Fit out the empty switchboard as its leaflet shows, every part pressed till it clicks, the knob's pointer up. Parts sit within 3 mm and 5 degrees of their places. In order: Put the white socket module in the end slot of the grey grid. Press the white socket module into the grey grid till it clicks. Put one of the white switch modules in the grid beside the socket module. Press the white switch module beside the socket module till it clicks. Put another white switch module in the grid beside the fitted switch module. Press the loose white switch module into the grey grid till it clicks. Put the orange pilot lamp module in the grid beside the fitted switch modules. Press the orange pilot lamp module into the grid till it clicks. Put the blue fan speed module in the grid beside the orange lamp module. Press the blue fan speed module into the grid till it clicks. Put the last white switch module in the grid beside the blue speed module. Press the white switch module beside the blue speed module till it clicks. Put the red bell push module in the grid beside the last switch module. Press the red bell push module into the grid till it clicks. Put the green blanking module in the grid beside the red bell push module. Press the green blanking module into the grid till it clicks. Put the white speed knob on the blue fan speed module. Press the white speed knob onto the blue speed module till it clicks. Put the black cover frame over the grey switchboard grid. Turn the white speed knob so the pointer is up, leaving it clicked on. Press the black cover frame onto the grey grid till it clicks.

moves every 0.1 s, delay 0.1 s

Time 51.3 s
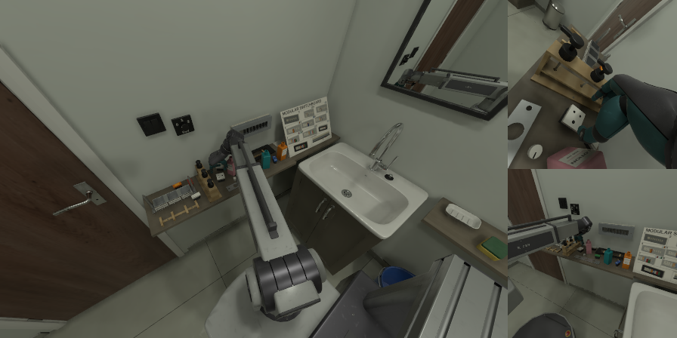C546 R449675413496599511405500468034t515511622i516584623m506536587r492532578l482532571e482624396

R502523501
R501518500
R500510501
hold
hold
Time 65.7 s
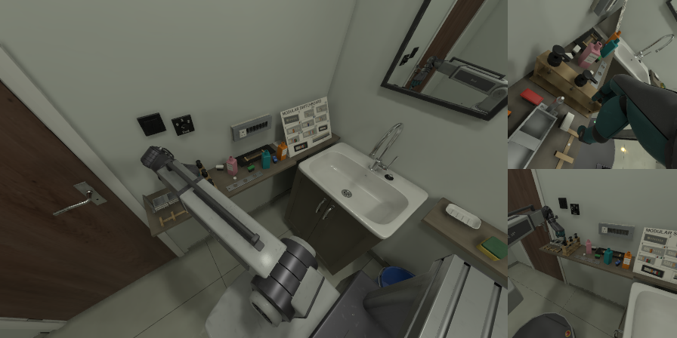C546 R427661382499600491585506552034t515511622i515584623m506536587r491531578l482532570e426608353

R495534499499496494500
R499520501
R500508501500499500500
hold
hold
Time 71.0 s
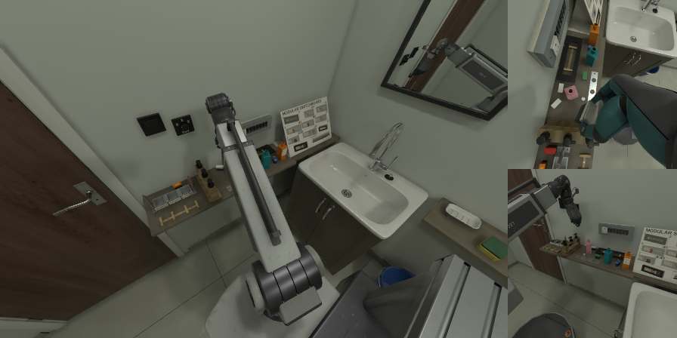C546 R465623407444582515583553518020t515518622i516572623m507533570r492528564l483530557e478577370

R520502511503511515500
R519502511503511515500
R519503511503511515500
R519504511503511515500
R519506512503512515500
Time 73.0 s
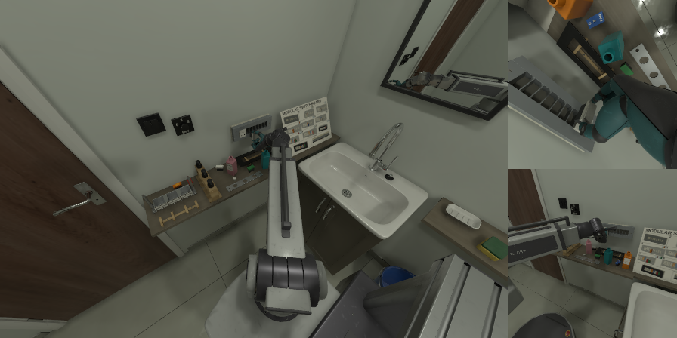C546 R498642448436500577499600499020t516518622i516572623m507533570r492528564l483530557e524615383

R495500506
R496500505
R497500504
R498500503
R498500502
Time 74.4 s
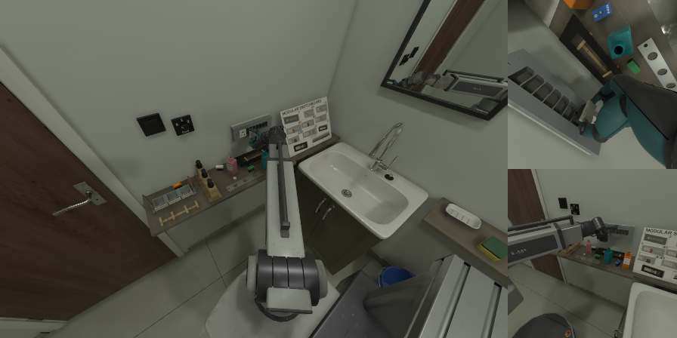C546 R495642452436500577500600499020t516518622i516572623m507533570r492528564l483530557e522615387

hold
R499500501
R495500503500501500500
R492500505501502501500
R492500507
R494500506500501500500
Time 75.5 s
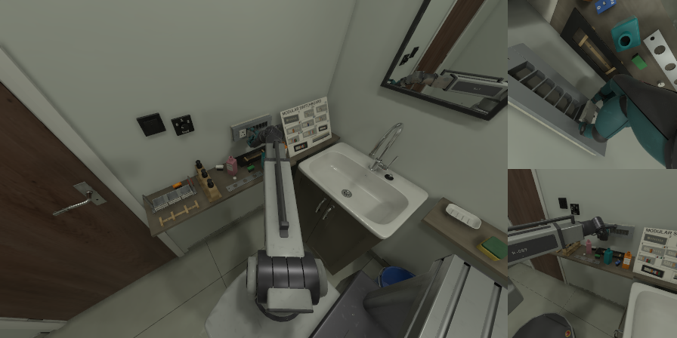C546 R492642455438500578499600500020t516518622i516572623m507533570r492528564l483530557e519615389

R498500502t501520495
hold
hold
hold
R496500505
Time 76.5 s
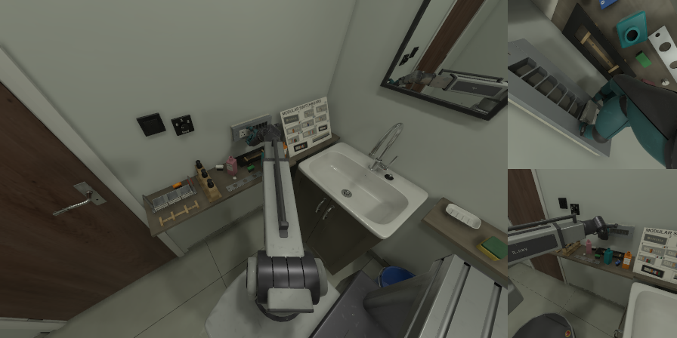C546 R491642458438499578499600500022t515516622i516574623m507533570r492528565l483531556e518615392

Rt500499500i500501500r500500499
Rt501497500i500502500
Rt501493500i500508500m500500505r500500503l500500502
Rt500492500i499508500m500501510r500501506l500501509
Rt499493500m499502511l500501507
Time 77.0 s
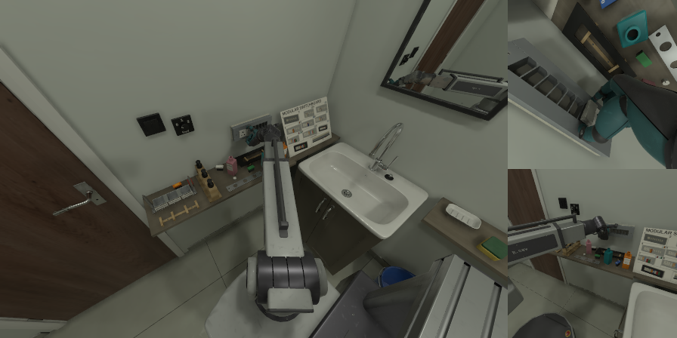C546 R491642458438499578499600500029t516512622i516579623m507533572r492528566l482530558e518615392

R499500500m499503510r499502509l500501509
R504500494m499503507l500501506
R508501487t500501501i500499500m500501503r499502505l500501506
R509503487t500504500m500501503r500501502l500501502
R505507492t500505500r500501501l500501502
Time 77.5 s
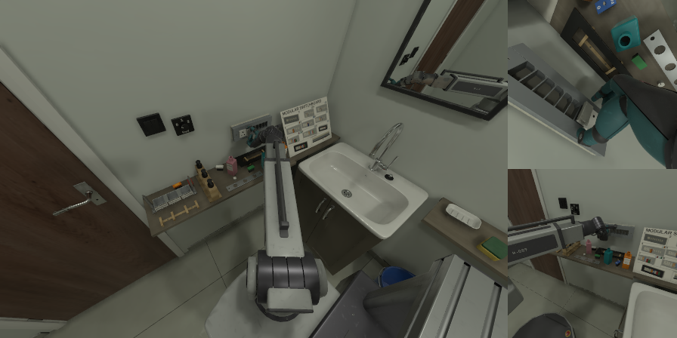C546 R493642454438499578499600500036t515508622i515583623m506536585r491531577l482532569e519615389

R502517497
R500525501
R498519504
R495507507
R493501510
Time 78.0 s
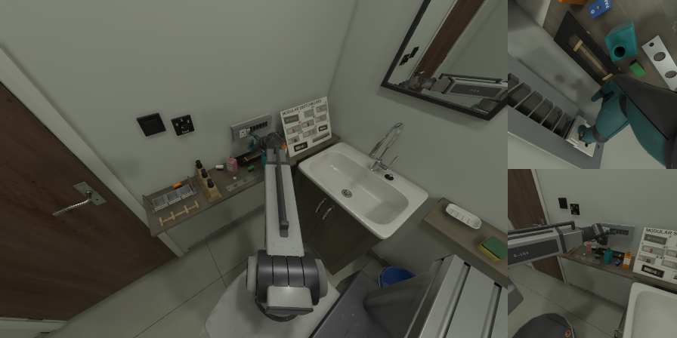C546 R494650454438499578499600500032t515512622i515582623m506536587r491532578l482532570e520622387

R491500512
R490501513t500502501
R489501513
Rt501502501
R491501510
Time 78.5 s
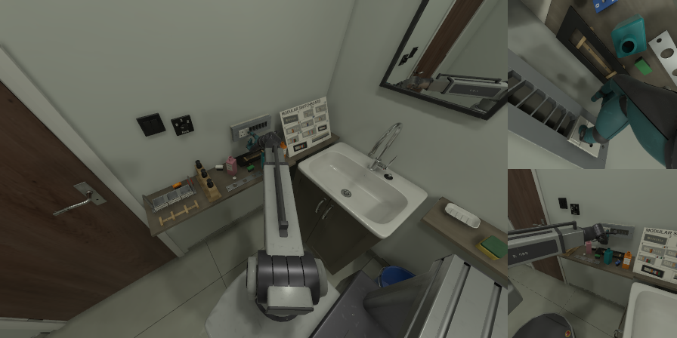C546 R494650457438497579498600502031t514513621i515582623m506536587r491532578l482532570e520623391

hold
hold
R498501498498499496500t501501501i500499500
R503500485500498493500t501503500i500495500m500500499
R502495476505492488500t500511499i500487500m500499496r500499496l501500498
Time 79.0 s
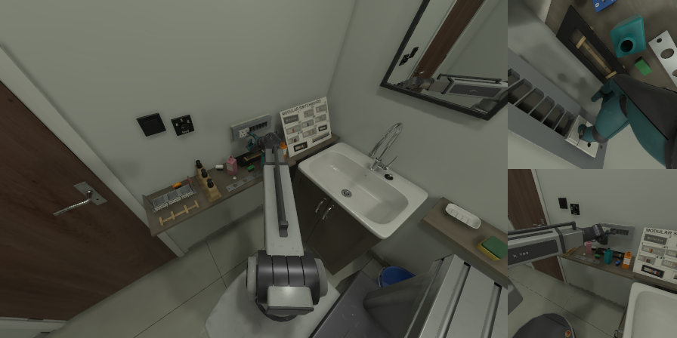C546 R492650456438498578500600503030t515514622i515581623m506536587r491532578l482532570e518623390

R497489471512485483500t501518497i501480498m500498496l502499496
R490488474515482480500t500497501i500505500m500500502r500500501l500500501
R486490479515481479500m500501503r500500502
R486491483515481479500i499513500
R486491486516481480500
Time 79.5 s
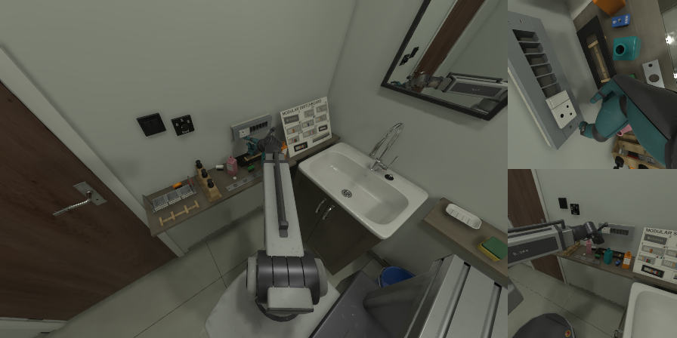C546 R488645441419506558528592529026t515517622i515579623m506536586r491531578l482532570e518619377

R486492488516481480500
R486493490516481480500
R486493491516481480500
R486493492516481481500
R487494493515481481500
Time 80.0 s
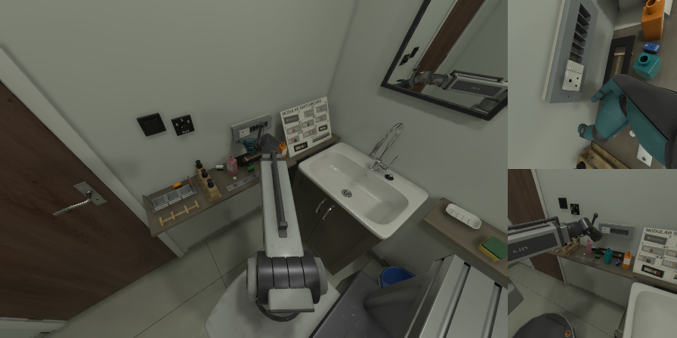C546 R481642434409526531540564565029t515514622i515581623m506536587r491531578l481532570e515615373

R487495493515481480500
R487495494516481480500
R487495495516481481500
R487496496516481481500
R486497496516481481500
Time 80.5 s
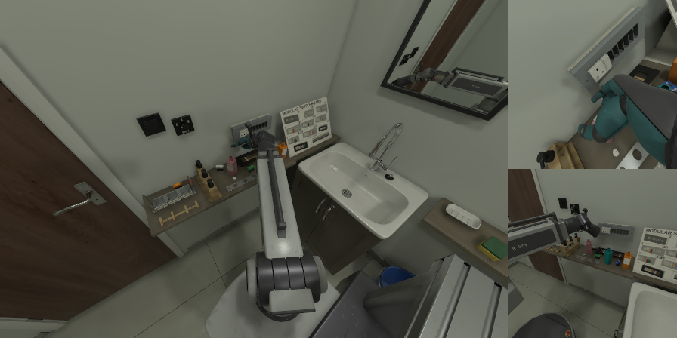C546 R474640430415552511529528592029t515514622i515581623m506536587r491531578l481532570e511611373

R486497496516481481500
R487497496516481481500
R487498496516480481500
R486499496516480481500
R486499497516481481500
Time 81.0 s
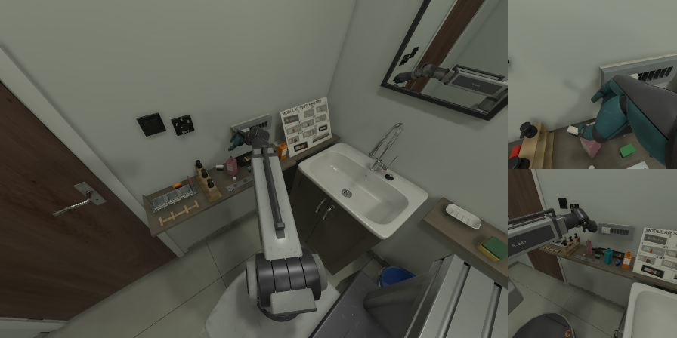C546 R468639427437577503497493600029t515514622i515581623m506536587r491531578l481532570e506608373

R486500497516481482500
R486501498516480482500
R486502498516480481500
R486503498516480481500
R486504499515480482500
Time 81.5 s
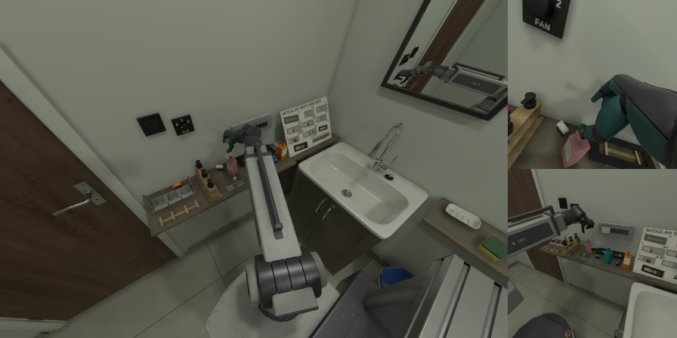C546 R462640426465593511457473586029t515514622i515581623m506536587r491531578l481532570e499606374

R486505499515480482500
R486506500515479482500
R486509500515479482500
R485511502515479482500
R485514503515479482500
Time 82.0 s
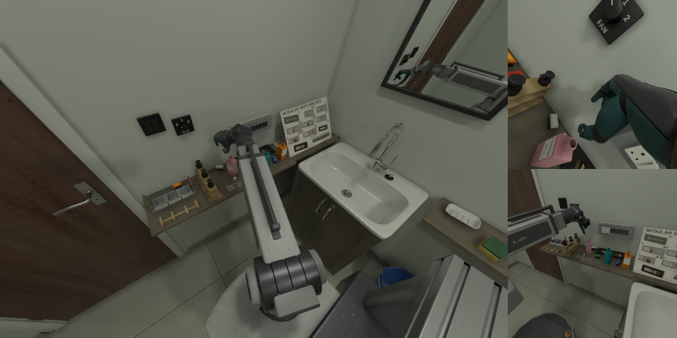C546 R455644426490595530420474554029t515514622i515581623m506536587r491531578l481532570e491606375

R484518505514478482500
R484527507512478482500
R484536510510478482500
R487544512506482485500
R489548512501487489500
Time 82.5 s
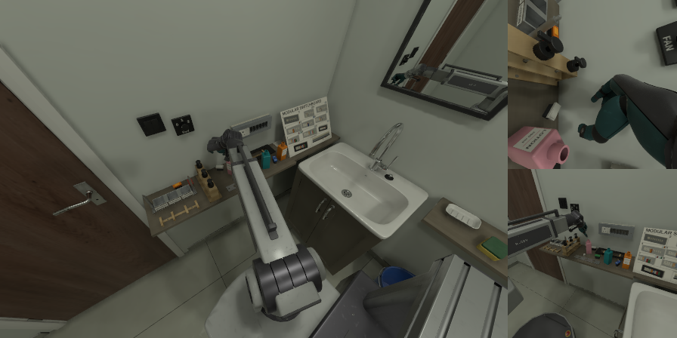C546 R448658430504587549401497513029t515514622i515581623m506536587r491531578l481532570e482613380

R494543508498493494500
R497533504496498497500
R499519502
R500508501
R500502500
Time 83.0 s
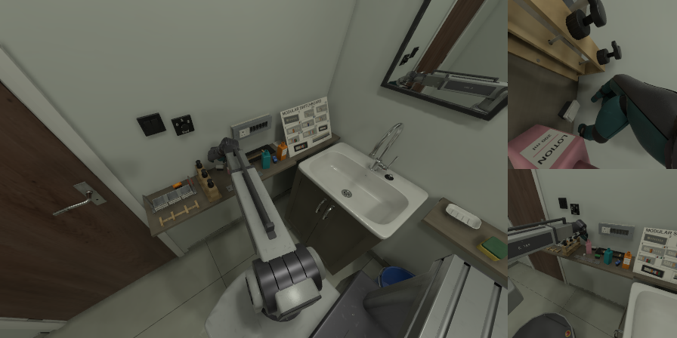C546 R446675433507588547400505505029t515514622i515581623m506536587r491531578l481532570e477626387

hold
hold
R500500501
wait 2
R501507501497499502500
R501514502495498504500
R501517503496498504500
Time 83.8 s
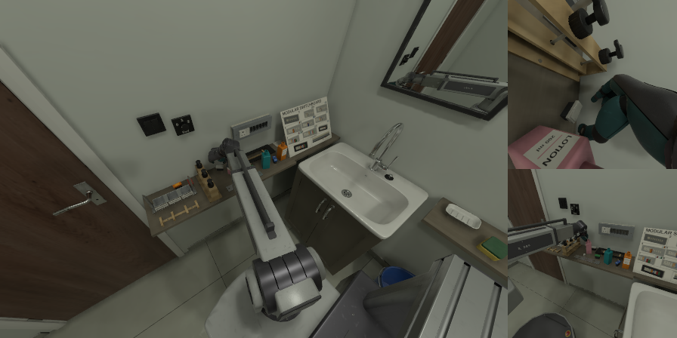C546 R446677433505589545400504504029t515514622i515581623m506536587r491531578l481532570e478627388

R501517502497499503500
R500515501
R500513501
R500508500t500500499
hold
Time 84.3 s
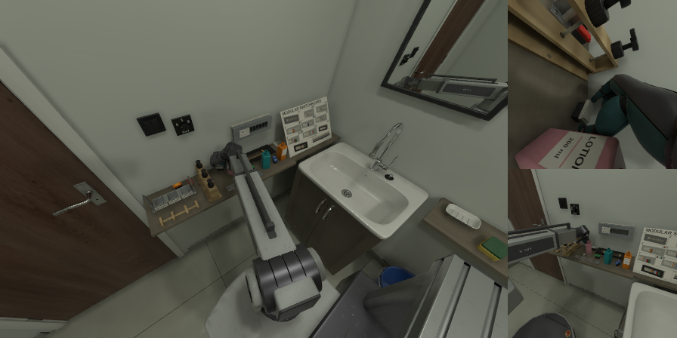C546 R446685433501591542400500502029t515514622i515581623m506536587r491531578l481532570e480634391

hold
hold
R500501501i500496500
R500502501t500503500i500493500
hold
Ri500495500
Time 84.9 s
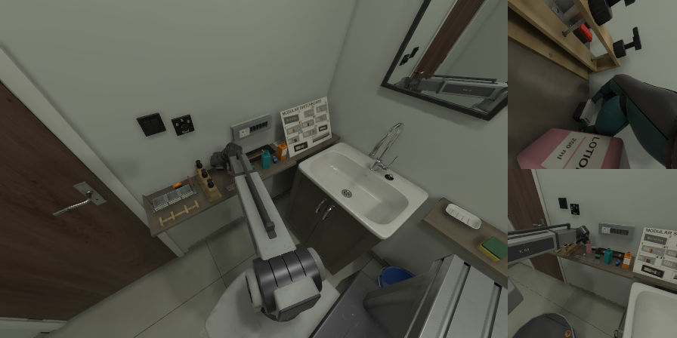C546 R446686433501591542400500502025t515516621i515576623m506536587r491531578l481532570e480635391

Ri500499500
Rt500502500i500497500
Rt500510498i501489499m500499497r500499497l501500498
R500498500t501517496i502482497m500498496r500499496l502499496
R500485500t501518496i502482497m500498496r500499496
R500469500t501520496i502480497m500498496r500499496l502500496
R502456498m500498496r500499496l502500496
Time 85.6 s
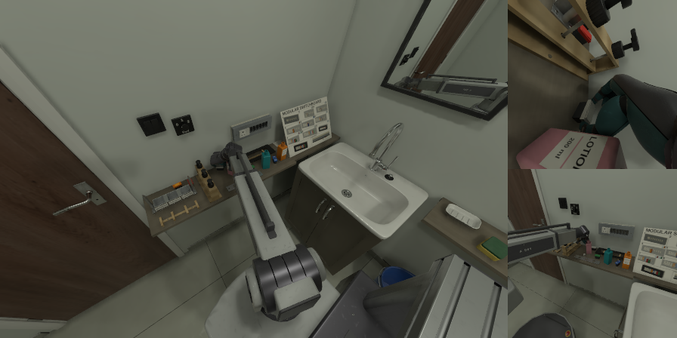C546 R446683433501591542400500502020t515518621i515573623m506535583r492530575l483531566e480633391

R504449496499500500500i502480496m500499496r500499496l501500496
R507446493496503502500t502519495m500499496r500499496l501499496
R510446492493506504500m500499496r500499496l500499496
R515448490490510506500m500499496r500499496l500500497
R519451489487513507500m500499496r500499496
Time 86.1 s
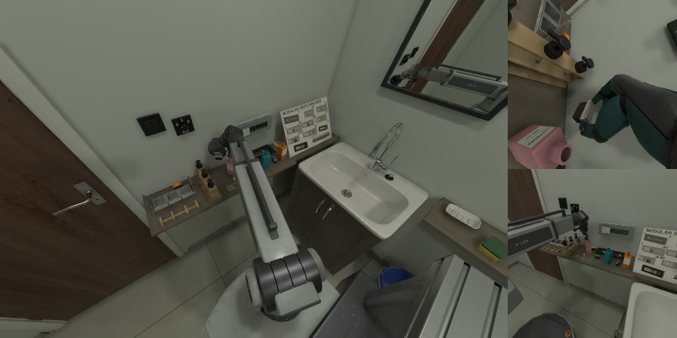C546 R449657430500593537400498507019t515518622i515572623m506532577r492529569l484530560e483611389

R522456489483517509500
R524462490480519511500t501520495m500500497r500500497l500500499
R523470492479520512500
R522478495478521511500
R521485497478521511500m500501498r500501498
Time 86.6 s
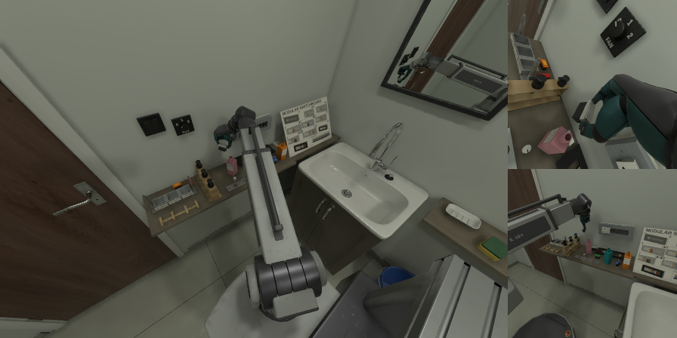C546 R460635423490599509409488539019t515518622i515572623m507532572r492528566l483531557e495594387

R520489499479521512500
R520492500479521511500
R519494501479520511500
R518496501479520511500
R518498502479521511500
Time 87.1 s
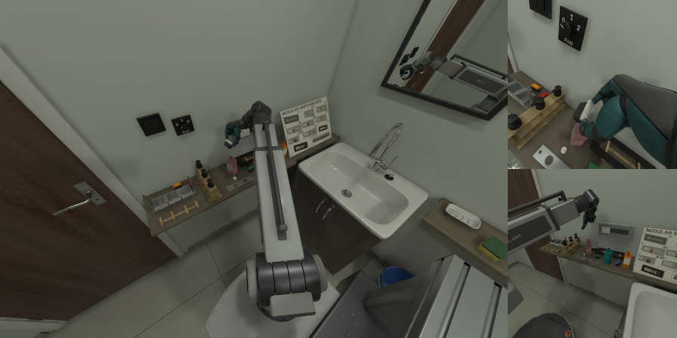C546 R470629421467592479433493574019t515518622i515572623m507533570r492529564l483531557e508592389

R517499502479521511500
R517500503479520511500
R516501504480520511500
R516503504480521511500
R516504504479521511500
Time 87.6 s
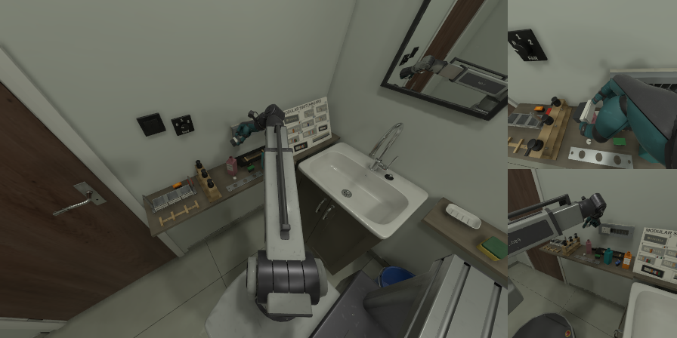C546 R478627421439571465465515592019t515518622i515572623m507533570r492529564l483531557e520595389

R516504504479520511500
R515504505480520511500
R515506506480521511500
R515507506479521511500
R515507507479520511500
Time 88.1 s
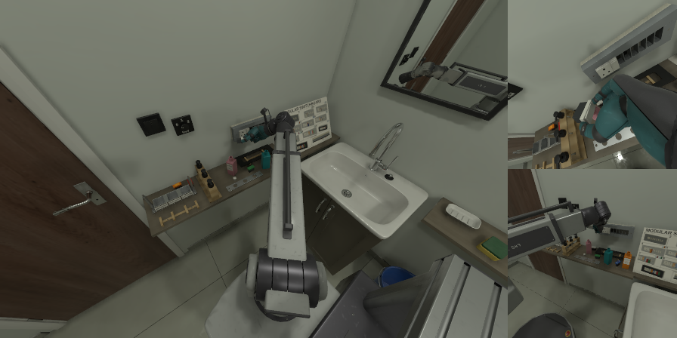C546 R486628423414542472494546589019t515518622i515572623m507533570r492529564l483531557e529601387

R514507508479520511500
R514508509479521511500
R514509510480521510500
R513510511480521510500
R513511513479520511500
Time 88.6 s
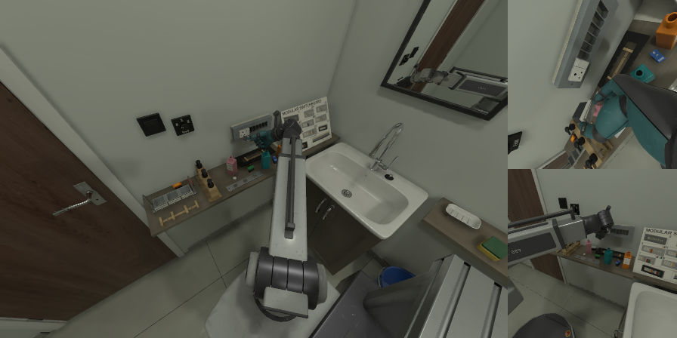C546 R494631428401516497511577563019t515518622i515572623m507533570r492529564l483531557e535607385

R513511515479520511500
R513512518479521511500
R512513522479521511500
R509515528480521511500
R506515532481520510500
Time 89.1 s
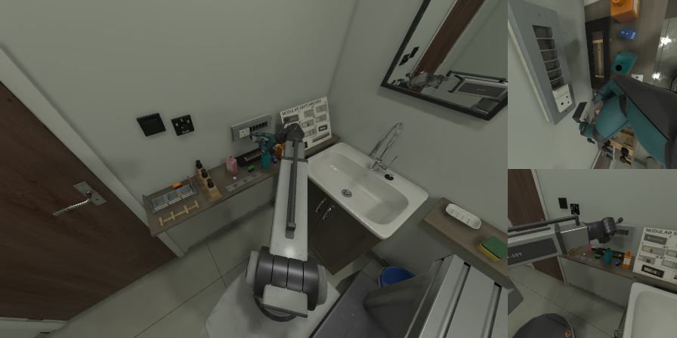C546 R501637438405501531509596525019t515518622i515572623m507533570r492529564l483531557e539612388

R500511530484516508500
R494506526489511505500
R492502517494506502500
R494501510
R496500506
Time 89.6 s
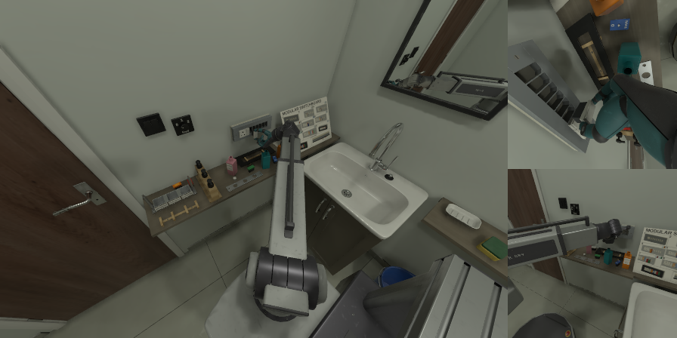C546 R502642453416500554499600499019t515518622i515572623m507533570r492529564l483531557e537615398

R496500504
R497500503
R498500503
hold
hold
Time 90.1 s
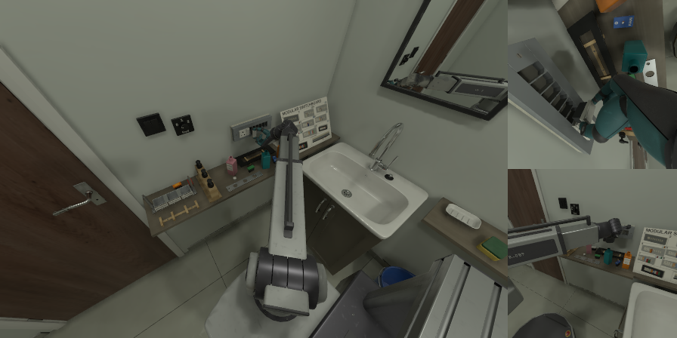C546 R500642455416500554500600499019t515518622i515572623m507533570r492529564l483531557e536615400

hold
R496499505501501501500
R494498509501502501500
R494498510
R495499508
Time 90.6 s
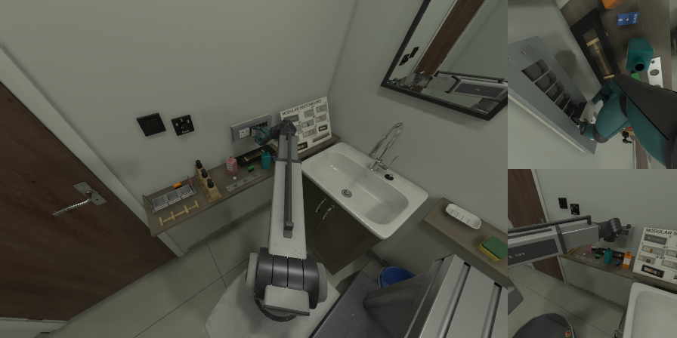C546 R499641457417499555499600500019t515518622i515572623m507533570r492529564l483531557e534615402

R496500505
R495501503
R494502504
R495502504
R497501504
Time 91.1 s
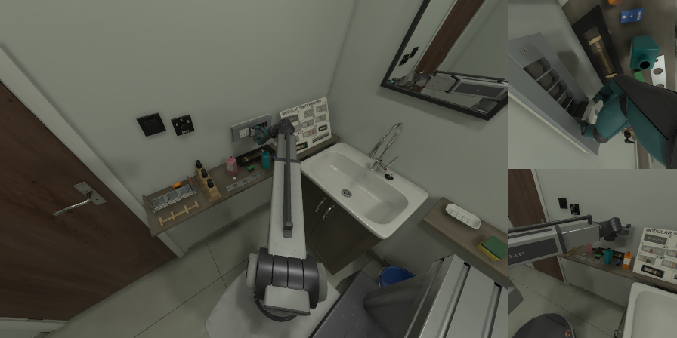C546 R497642459417499555499600500019t514518621i514573623m507533570r492529564l483531557e533615404

R498500505
R498500505501500500500
hold
hold
R502501499
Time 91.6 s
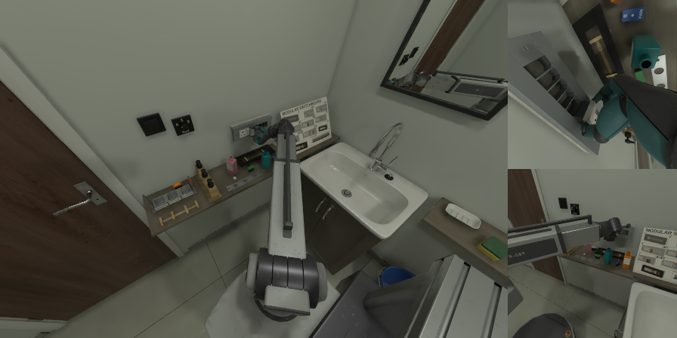C546 R497642459417499555499600500019t513519621i514573623m507533570r492529564l483531557e533615404

R505501494
R505500493
R503500495
R502500497
hold
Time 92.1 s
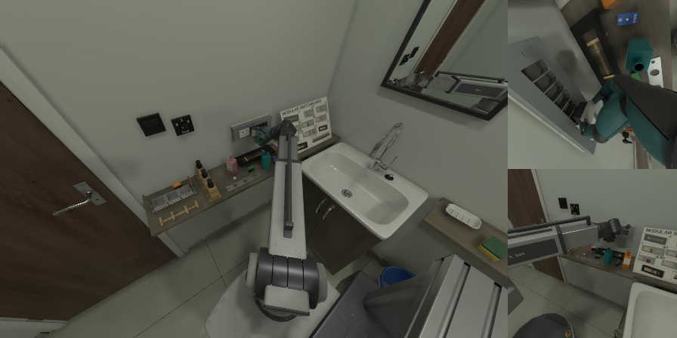C546 R499642456417498555499600501019t515518622i515573623m507533570r492529564l483531557e534615401

hold
hold
hold
R497499502500497500500
R496498503500494499500
R496499505
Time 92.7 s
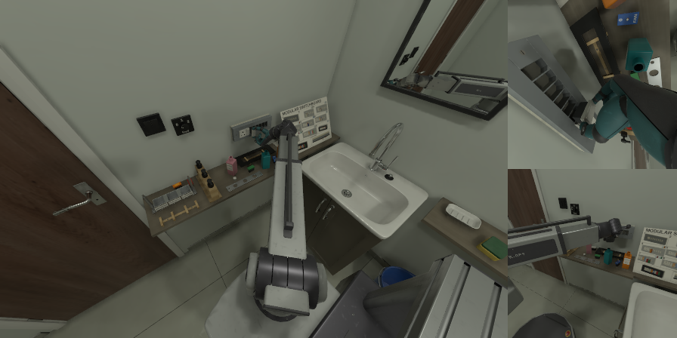C546 R499641456415498553498600501019t515518622i515573623m507533570r492529564l483531557e535615401

R495500506
R496501505
R498501504
R499502504
hold
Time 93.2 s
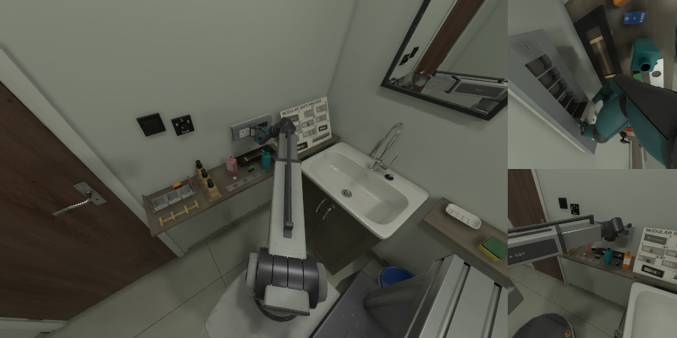C546 R498642458414499551499600501019t514518622i514573623m507533570r492529564l483531557e534615405

R498500503
R497499502
hold
hold
hold
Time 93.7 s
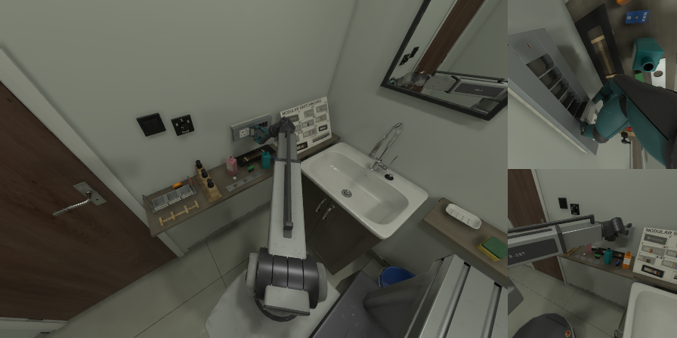C546 R497642459414499551499600501019t515518622i515573623m507533570r492529564l483531557e534615406

R497500505
R494500508t502515497i502485498
R495500507t501505499i501495499
Rt501500500i501500500r500500501
Rt501499500i500501500r500500499
Rt501499500r500500499
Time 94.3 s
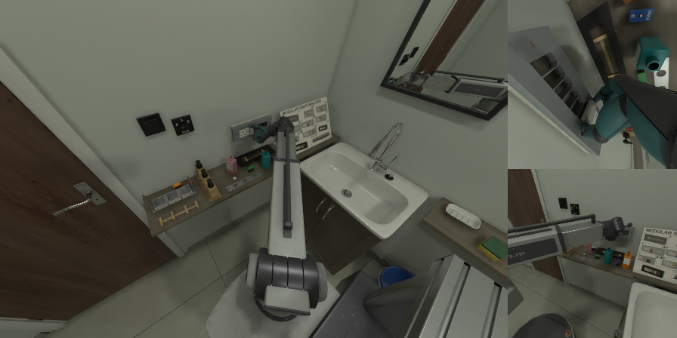C546 R496642461414499551499600501021t514518621i515574623m507533570r492529565l483531557e533615408

Rt501499500
Rt500497500i500502500
Rt500493500i500507500m500500504r500500503l500500503
Rt500495500i500507500m500501505r500499505l500500505
Rt500499500m500502511r499502509l500501510
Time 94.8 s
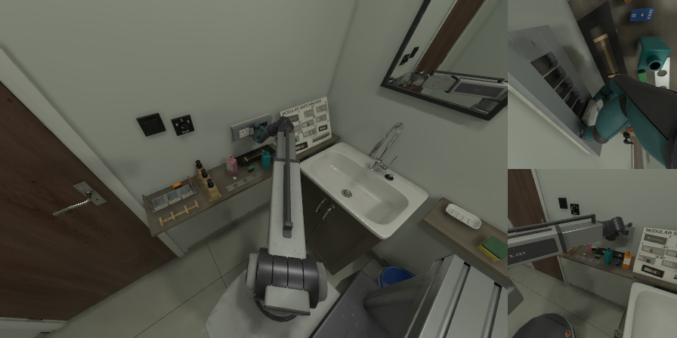C546 R496642461414499551499600501027t515514621i514578623m507533571r492529565l483531557e533615408

R500500499m500501507r499502507
R504500492m500501504r499501504l500500503
R508501486m500501503r500501503l500501502
R508503487r500501503l500501502
R506507492m500501503l500501504
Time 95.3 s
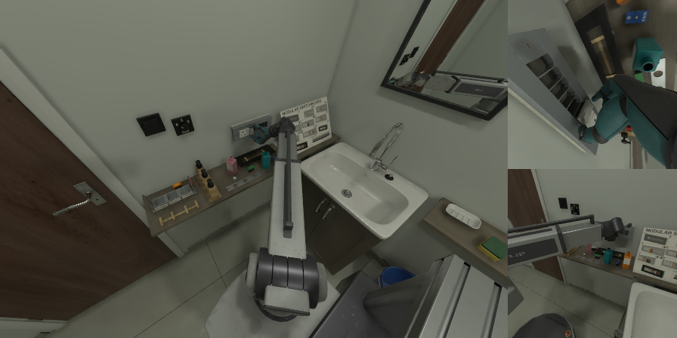C546 R498642458414499551499600501031t515512621i514583623m507534580r492530575l482531566e534615404

R503518497m500501503l500501504
R501525501m499501503l500501502
R498519505m499501503l500500502
R495507507l500500501
R493501510m500501502
